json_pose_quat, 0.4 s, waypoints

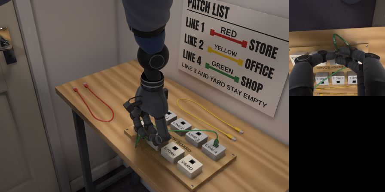R 402 -697 52, -1 0 -100, 73 69 0, 1, tips 0 -13 158, 15 14 159, -15 7 158. Base. Camera -202 -790 605, 82 15 -55, 19 -98 1
{"arm": {"position": [0.402, -0.697, 0.052], "rotation": [0.005, -0.395, -0.919, 0.000], "gripper": 0.001, "thumb": [0.000, -0.013, 0.158], "index": [0.015, 0.014, 0.159], "middle": [-0.015, 0.007, 0.158]}, "base": [0.000, 0.000, 0.000]}

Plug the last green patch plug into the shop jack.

{"arm": {"position": [0.403, -0.698, 0.049], "rotation": [0.005, -0.394, -0.919, 0.000], "gripper": 0.000, "thumb": [0.000, -0.008, 0.155], "index": [0.015, 0.007, 0.157], "middle": [-0.015, 0.006, 0.158]}}
